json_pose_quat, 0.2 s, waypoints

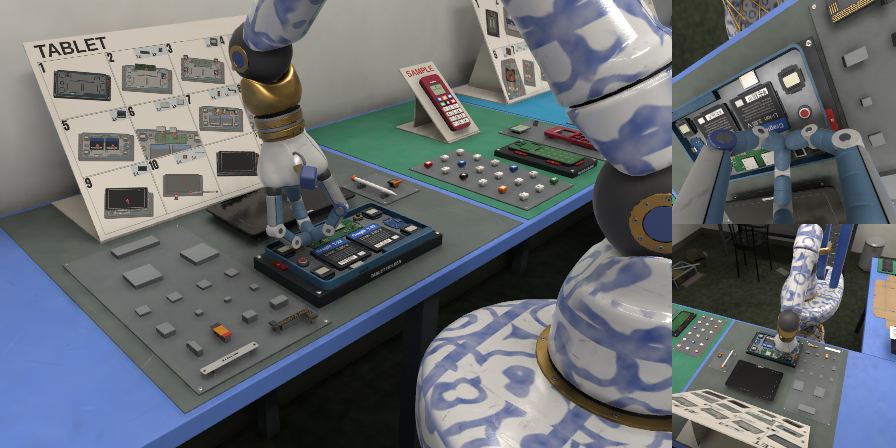R 467 28 33, -18 -12 -98, 80 56 -22, 2, tips 0 -8 132, 9 5 133, -8 3 133. Base. Camera -84 497 419, 65 -61 -45, -68 -73 -1
{"arm": {"position": [0.467, 0.028, 0.033], "rotation": [0.052, -0.457, -0.882, 0.097], "gripper": 0.002, "thumb": [0.000, -0.008, 0.132], "index": [0.009, 0.005, 0.133], "middle": [-0.008, 0.003, 0.133]}, "base": [0.000, 0.000, 0.000]}

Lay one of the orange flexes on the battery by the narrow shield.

{"arm": {"position": [0.467, 0.028, 0.039], "gripper": 0.000, "thumb": [0.000, -0.007, 0.131], "index": [0.005, 0.003, 0.130], "middle": [-0.004, 0.002, 0.131]}}
